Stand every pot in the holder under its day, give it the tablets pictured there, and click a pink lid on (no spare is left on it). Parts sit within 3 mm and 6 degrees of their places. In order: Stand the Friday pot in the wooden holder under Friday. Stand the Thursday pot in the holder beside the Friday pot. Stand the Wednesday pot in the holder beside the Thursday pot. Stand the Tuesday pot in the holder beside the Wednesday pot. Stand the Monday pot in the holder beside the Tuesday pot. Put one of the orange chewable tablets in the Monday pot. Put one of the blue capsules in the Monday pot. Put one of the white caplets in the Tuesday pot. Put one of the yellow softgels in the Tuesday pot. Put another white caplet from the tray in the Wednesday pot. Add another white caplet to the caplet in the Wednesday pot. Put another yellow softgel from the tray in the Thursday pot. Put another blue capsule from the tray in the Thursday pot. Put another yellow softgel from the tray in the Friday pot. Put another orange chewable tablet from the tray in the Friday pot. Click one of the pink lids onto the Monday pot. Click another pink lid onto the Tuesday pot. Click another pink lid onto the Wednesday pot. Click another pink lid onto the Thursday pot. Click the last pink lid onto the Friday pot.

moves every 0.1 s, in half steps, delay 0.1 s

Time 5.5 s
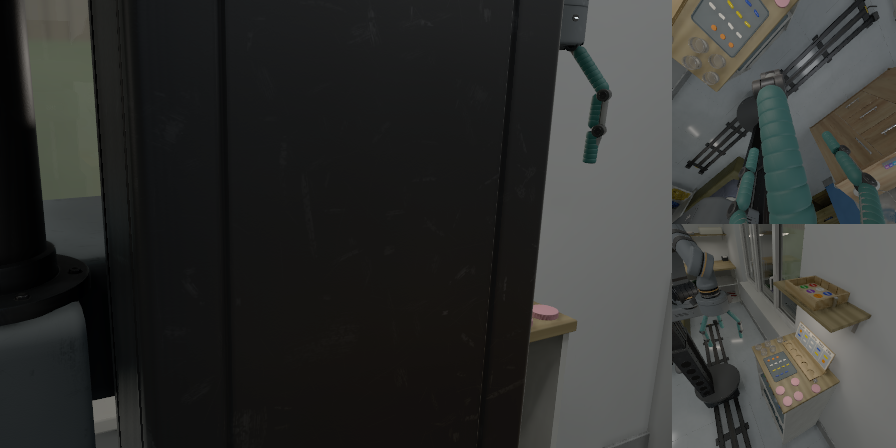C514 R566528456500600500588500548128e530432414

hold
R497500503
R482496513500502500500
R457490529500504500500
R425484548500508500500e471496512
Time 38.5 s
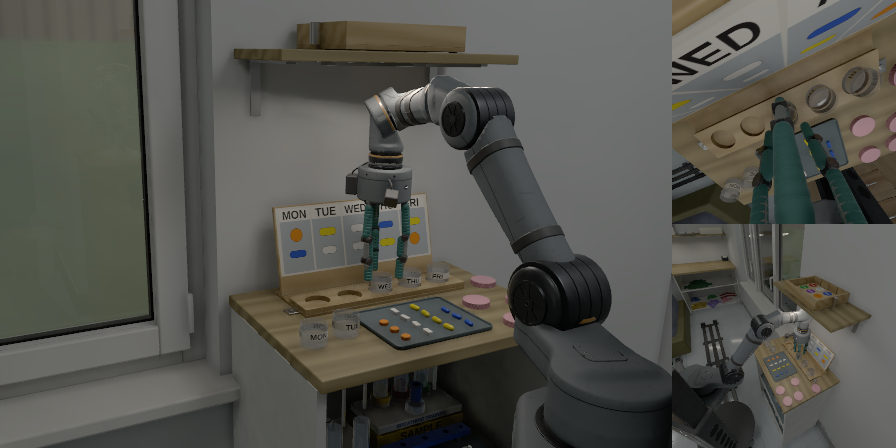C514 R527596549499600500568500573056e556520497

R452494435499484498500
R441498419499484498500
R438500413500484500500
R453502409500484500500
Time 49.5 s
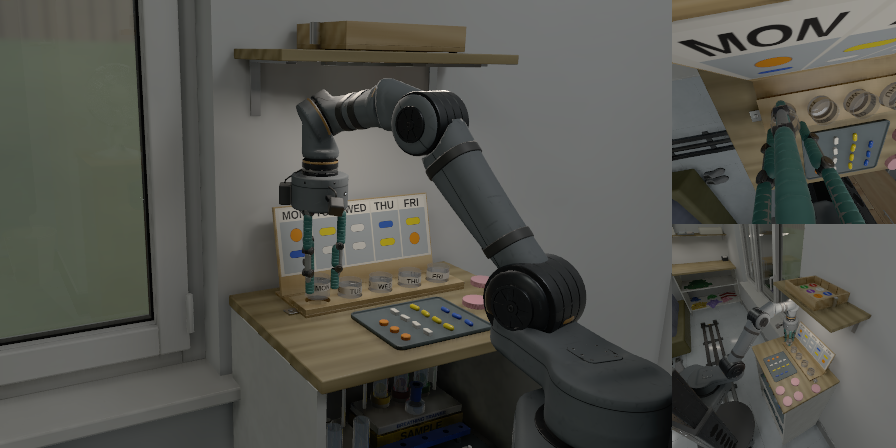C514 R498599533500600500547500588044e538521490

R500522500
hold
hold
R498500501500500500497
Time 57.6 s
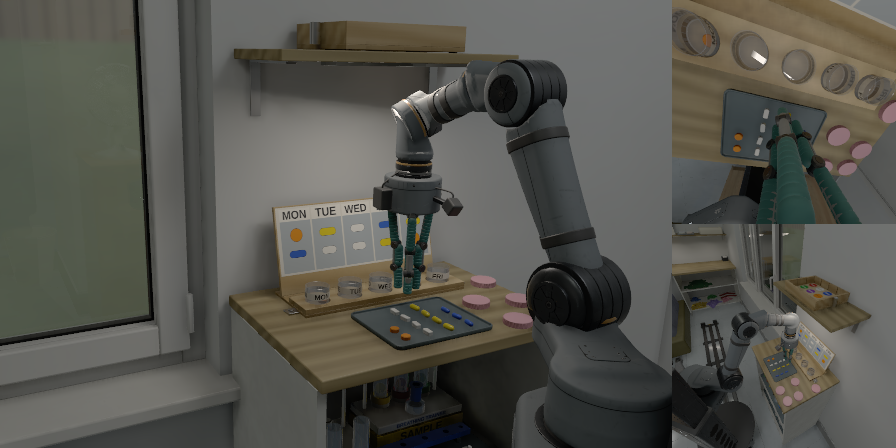C514 R541598531500600501505499600021e571509482

R550510497
R524504498
hold
R501500502
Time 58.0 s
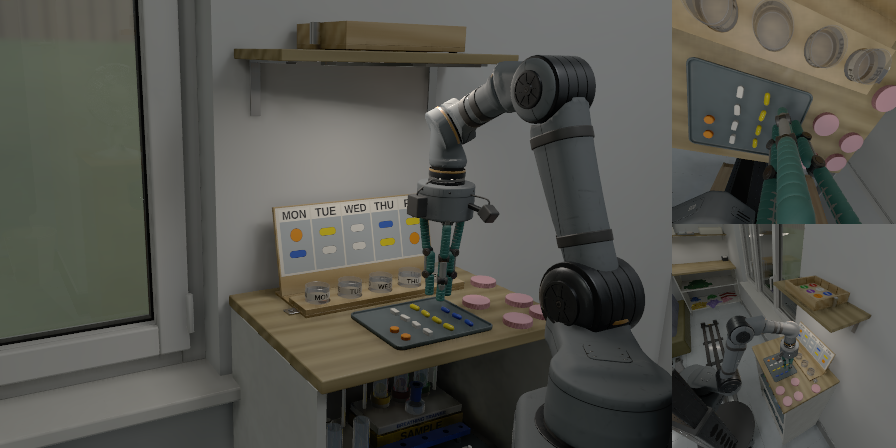C514 R553600530500600500502500600021e578508480

R500500503500500500500
hold
hold
R506514492
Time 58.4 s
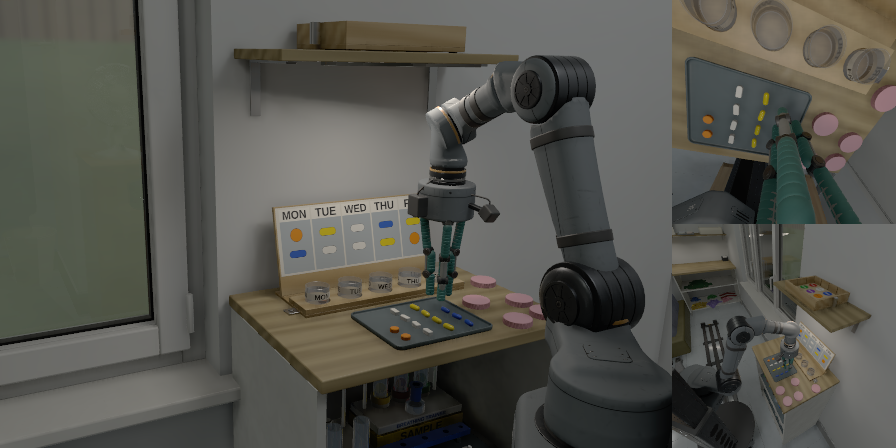C514 R553600530500600500502500600021e578508480

R512526487
R511528488
R505526493
R502518499
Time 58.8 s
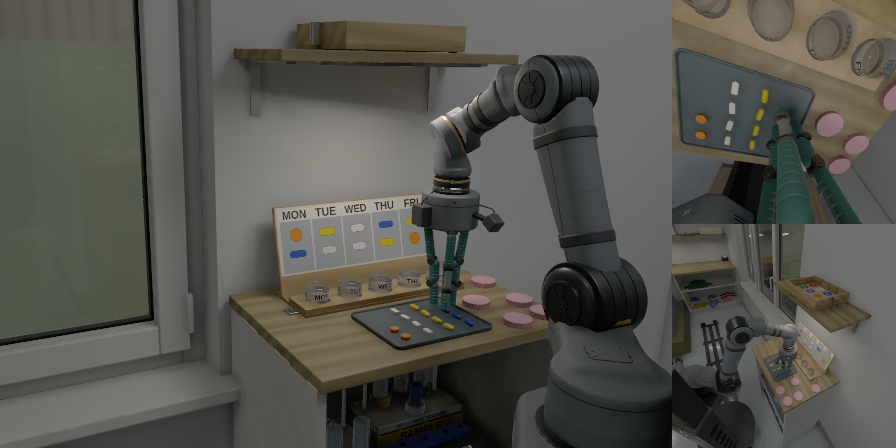C514 R555605529500600500502500600021e579508480

hold
hold
R499500498500500500489
hold
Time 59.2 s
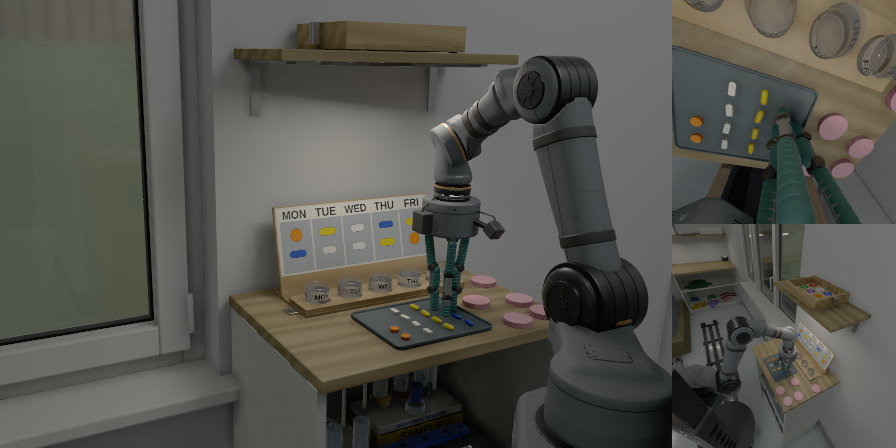C514 R555607528500600500502500600021e579508480

R500500500
hold
hold
hold
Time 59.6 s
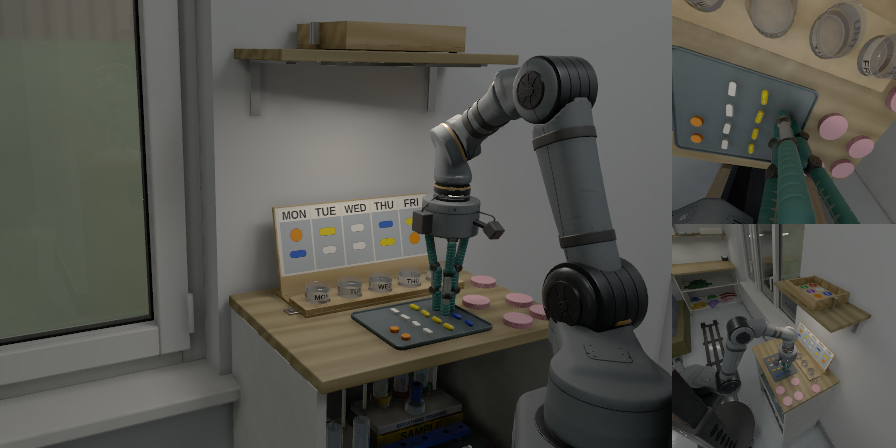C514 R555607528500600500502500600013e579508480

R490490501500500500497
R474480501
R449476505
R424478507
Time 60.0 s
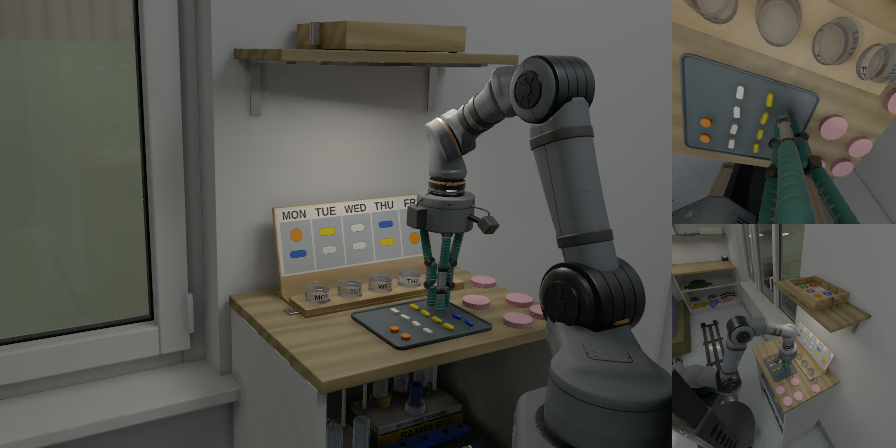C514 R551604529500600500502500600013e578508480

R410478509
R406478510
R404478508
R404478508
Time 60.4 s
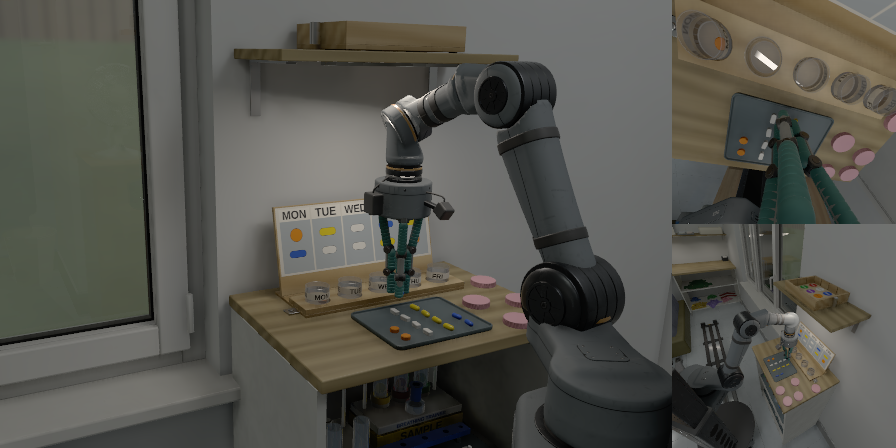C514 R532599531500600500502500600013e566510483

R404478508
R406482510
R409494507
R414506508
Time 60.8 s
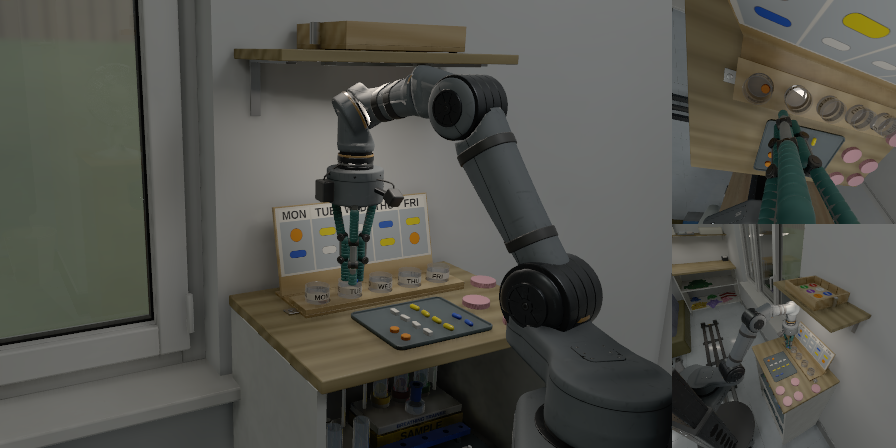C514 R511595533500600500502500600013e550515487

R437510507
R460506506
R481502503
hold
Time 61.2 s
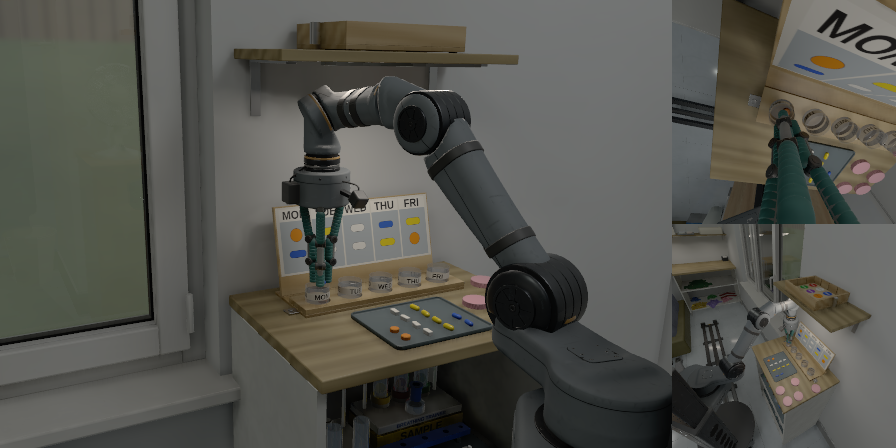C514 R498596534500600500502500600013e539521490

hold
hold
R500500500500500500509
hold
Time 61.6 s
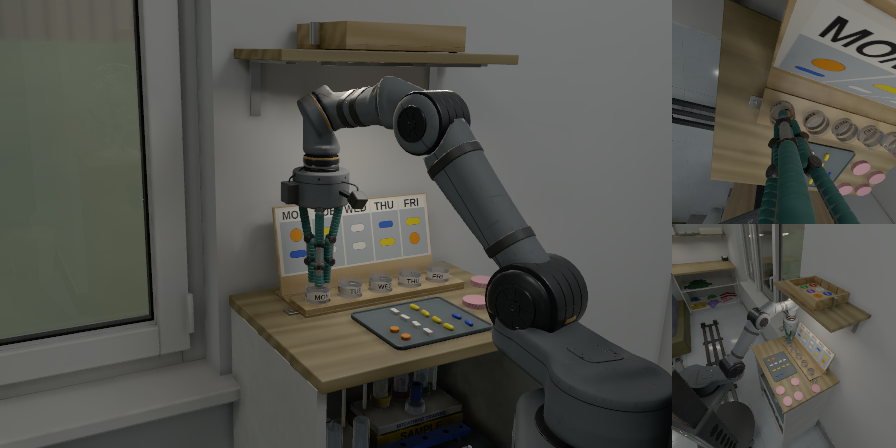C514 R498596534500600500502500600013e538521490

hold
hold
hold
hold
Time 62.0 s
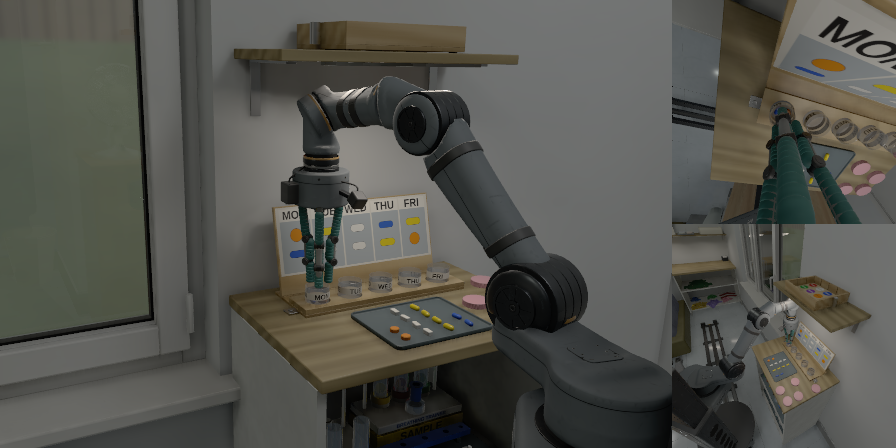C514 R498596534500600500502500600022e538521490

hold
hold
R520498496
R543494492
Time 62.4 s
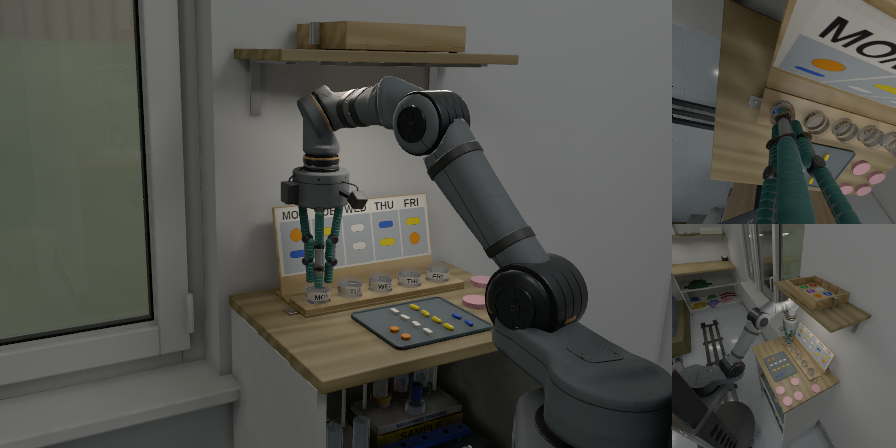C514 R499596534500600500502500600022e538521490

R573492487e568470484
R592496481498502501500
R602510481
R594524480500502500500
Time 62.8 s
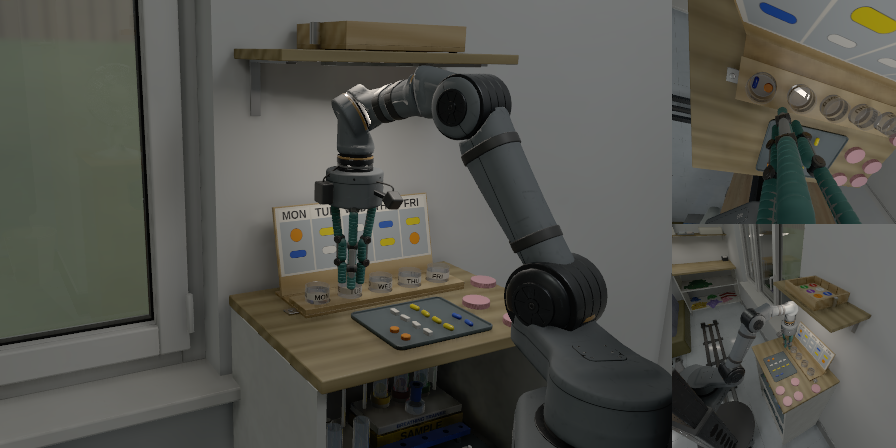C514 R516596530499600501503499600022e552515487

R571524484499502498500
R549516489
R525510495
hold
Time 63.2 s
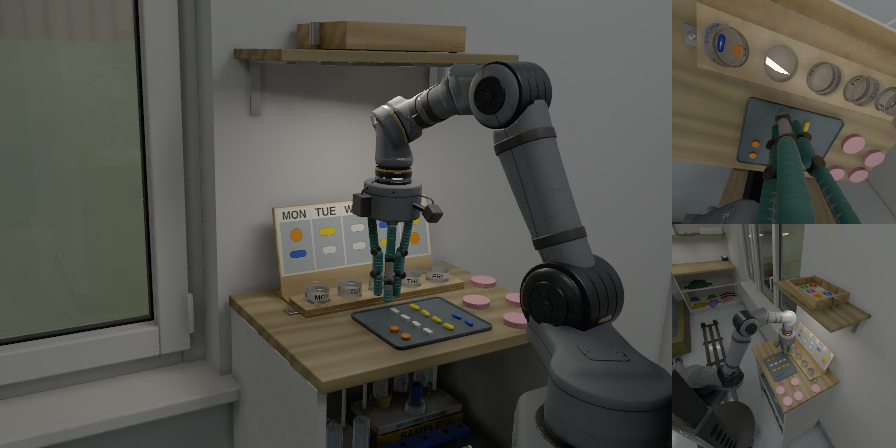C514 R530600527499600500504500600022e564510482

hold
R500500500
hold
hold
R508512493
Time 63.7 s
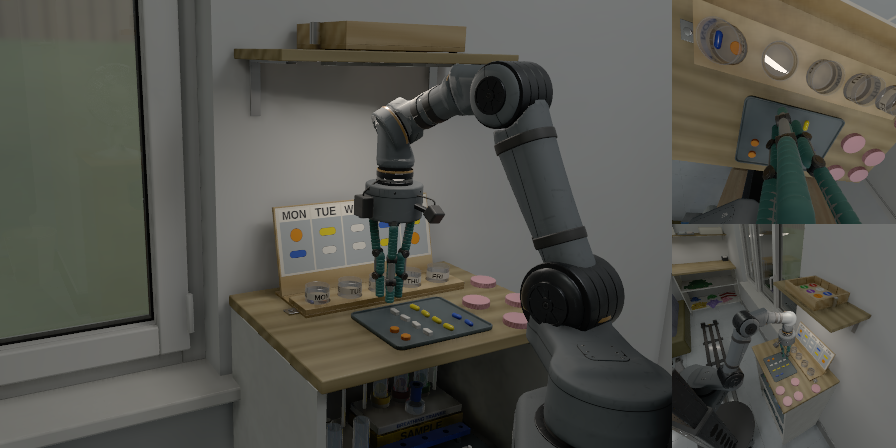C514 R530600527500600500504500600022e564510482

R512524487
R511528488
R506528495
R502518499
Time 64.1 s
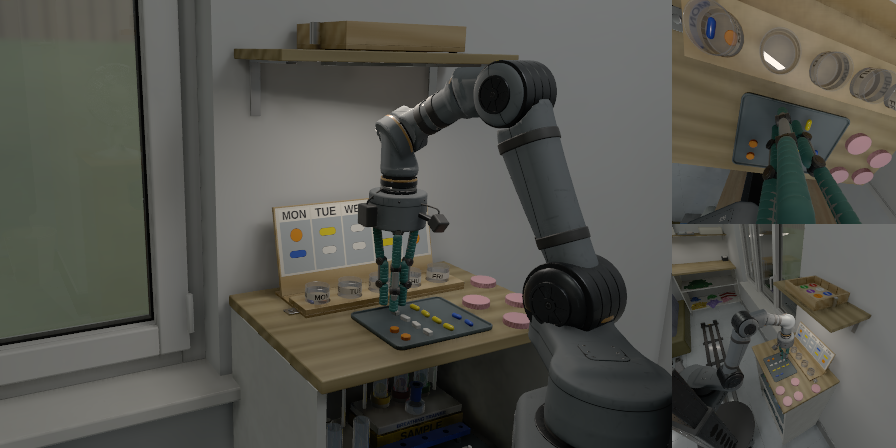C514 R532604525500600500504500600022e565510482

hold
hold
R500500500500500500489
R500500500
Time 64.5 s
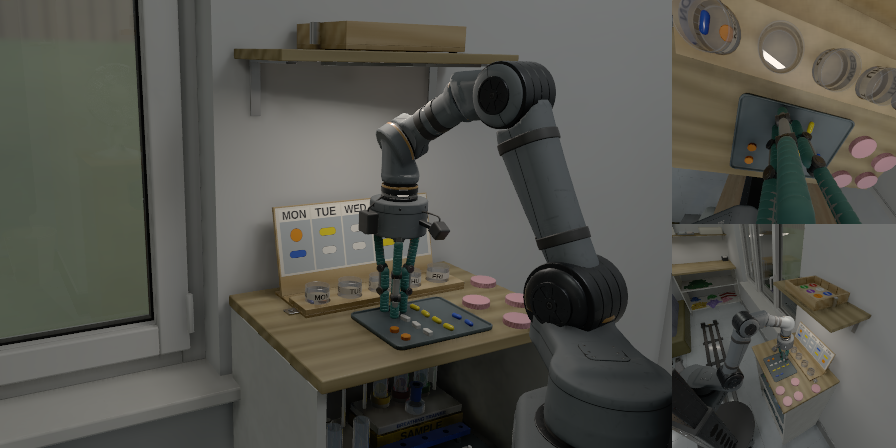C514 R532607525500600500504500600022e565510482

hold
hold
hold
hold
R490482506
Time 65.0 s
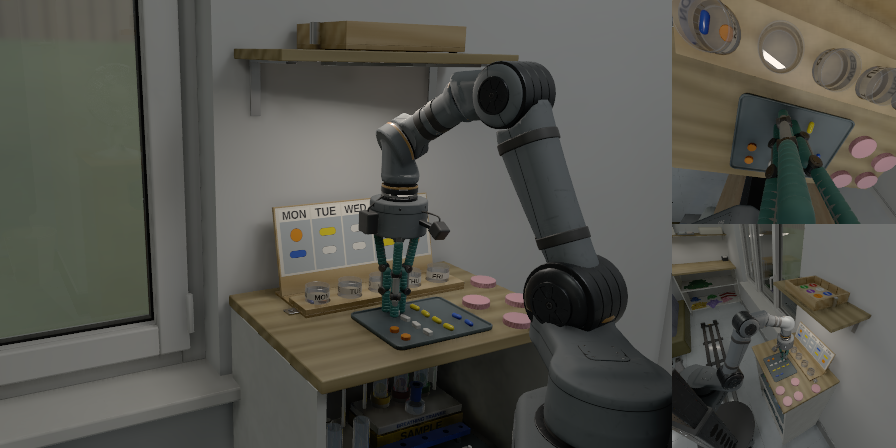C514 R532607525500600500504500600014e565510482

R477464517
R459450530
R444448543
R434466549
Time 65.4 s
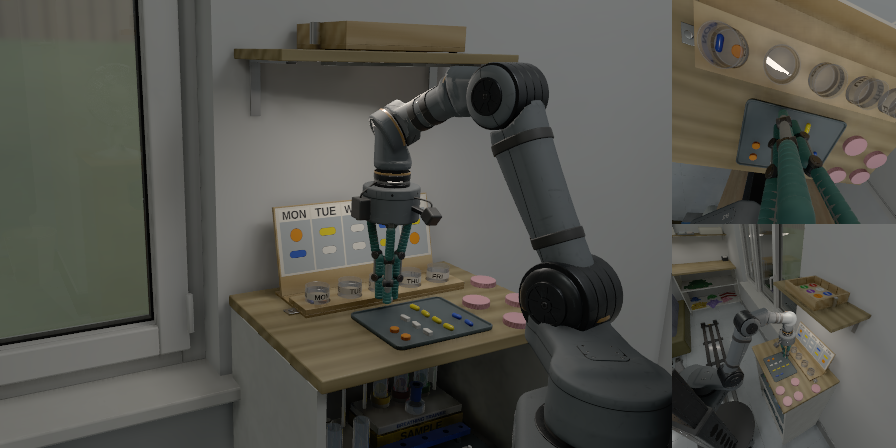C514 R527600529500600500504500600014e562511484

R434492549
R443504541
R458508531
R477504517
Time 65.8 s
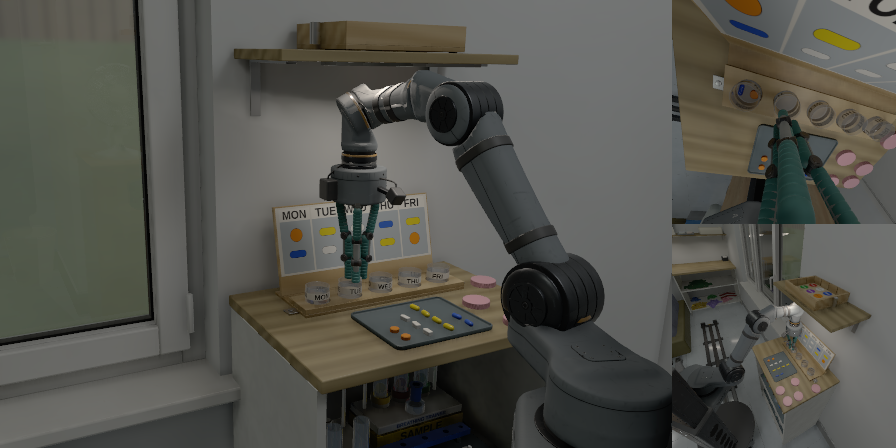C514 R514596538500600499504501600014e549519492

hold
hold
hold
hold
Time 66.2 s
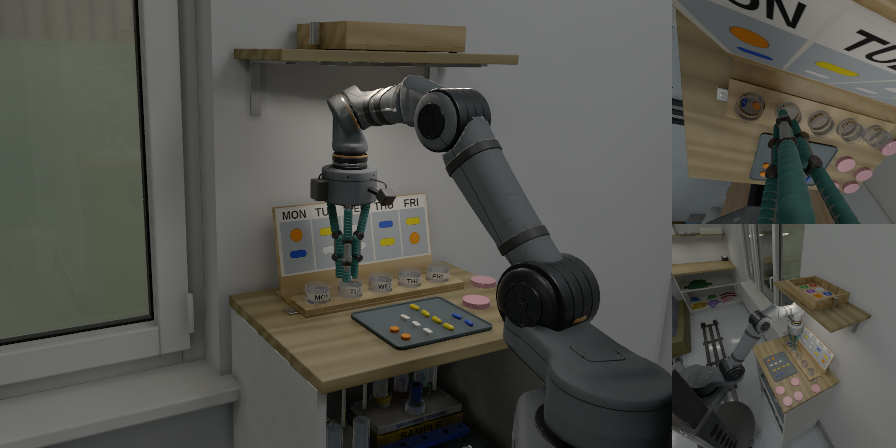C514 R511596541500600500504500600014e547520494

R500500500500500500510
R500500500500500500509
hold
hold
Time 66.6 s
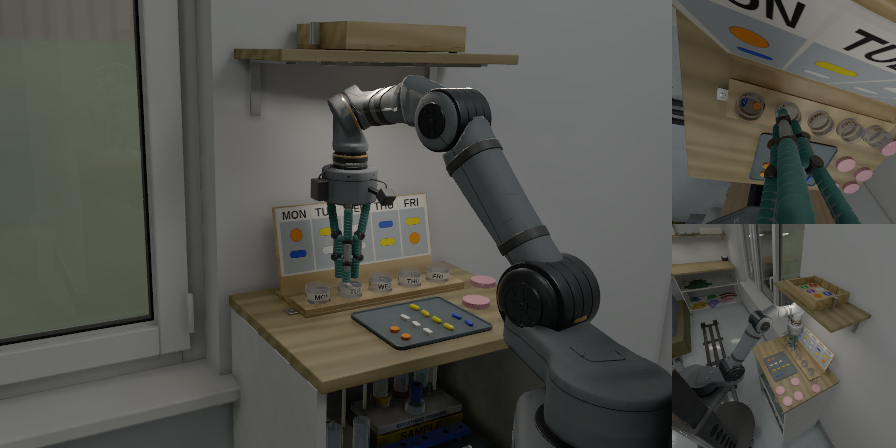C514 R511596541500600500504500600021e547520494

hold
hold
hold
R506500500
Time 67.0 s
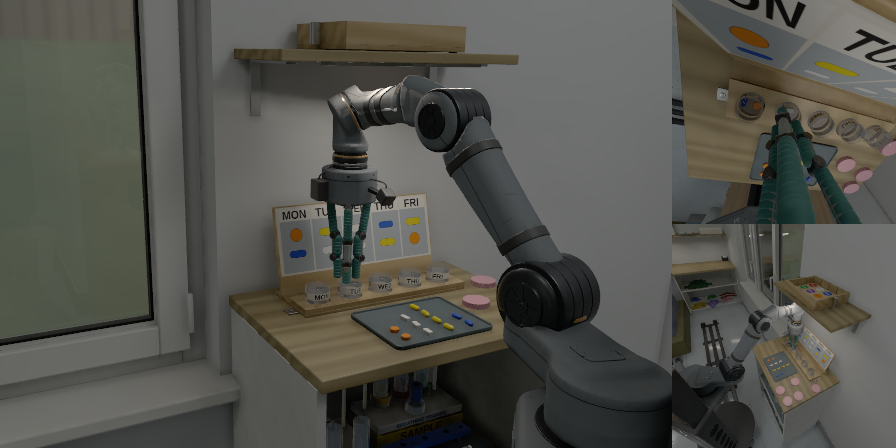C514 R511596541500600500504500600023e547520494

R511498498
R520498496
R525498495500502500500
R532496494500516500500
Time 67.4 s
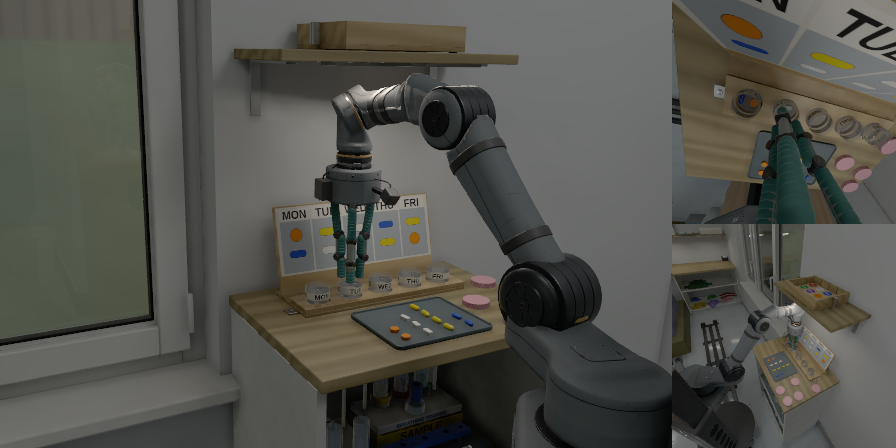C514 R513596540500600500504500600023e549519493

R539494493500530500500
R545494491500536500500
R546498489500538500500
R547502491500538500500
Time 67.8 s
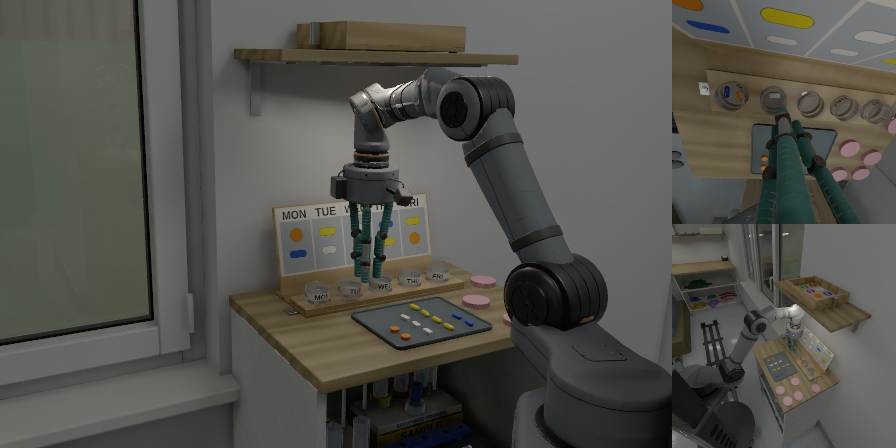C514 R522595539500600500522500598023e555515490

R547506491499538498500
R547510491499538498500e536492490
R547514491500536500500
R543514492500536500500
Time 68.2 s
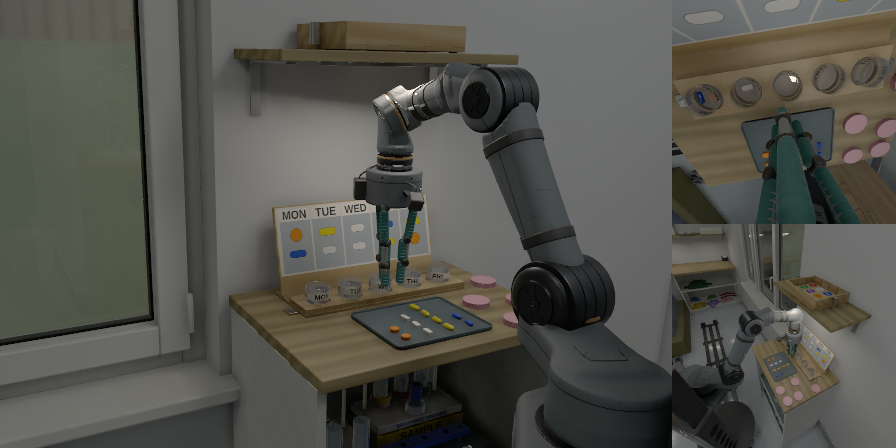C514 R532596536500600500550500587023e563512487

R536514493498538501500
R529512494498538501500
R526510496499536498500
R517506496499526498500
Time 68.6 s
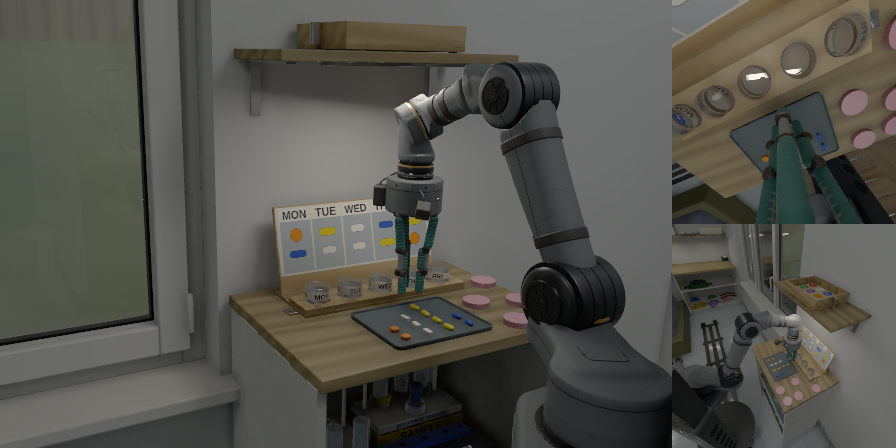C514 R540599535499600500572500569023e568510485

R509504498500514500500
R507502499500506500500
hold
hold
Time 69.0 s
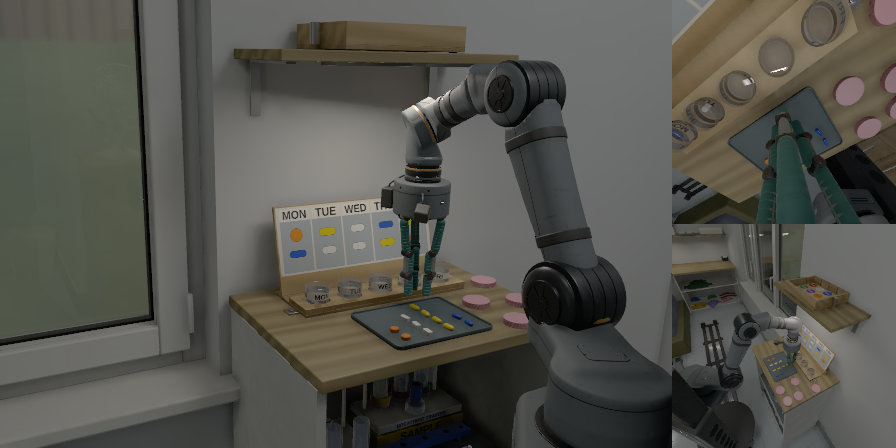C514 R543600534500600500581500559023e570510484

hold
R498512489
R497524481
R498528483
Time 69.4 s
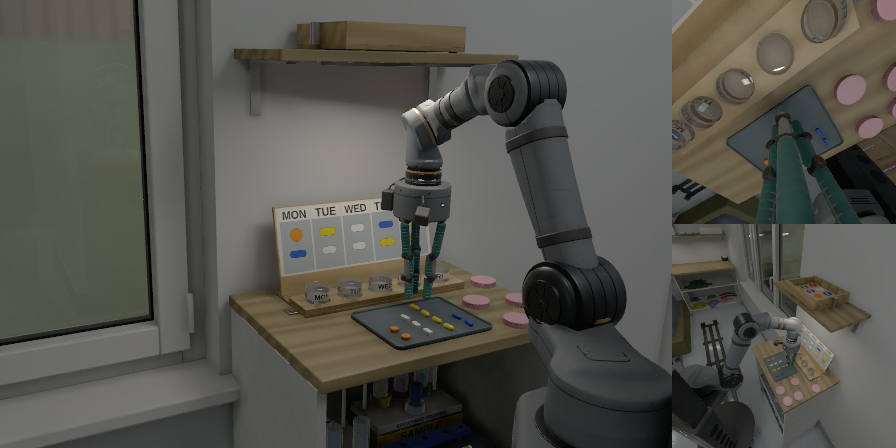C514 R543602533500600500581500559023e570510484

R499526490
R499518496
R500506500
hold
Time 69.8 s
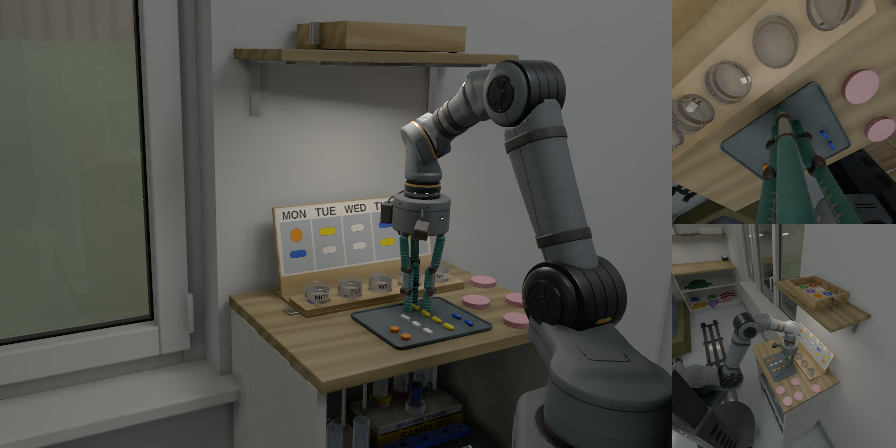C514 R543607531500600500581500559023e569510484

R500498500500500500488
R500500500
hold
hold
